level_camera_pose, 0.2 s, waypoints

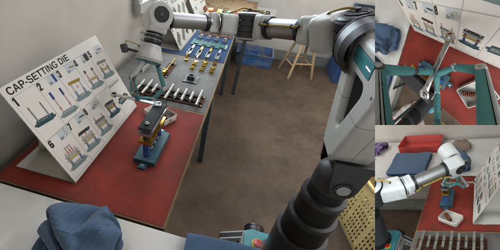R -115 478 714, -16 88 -46, 31 48 82, 4, tips 0 -17 168, 5 0 166, -3 1 166. Base. Camera 597, 6 60 80, 100 -9 0
R471620429484588454531548582004t500500500i500500500m500500500 B500500500

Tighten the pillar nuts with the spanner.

R472620432477587457543548576007t500518489i482493488m515491488
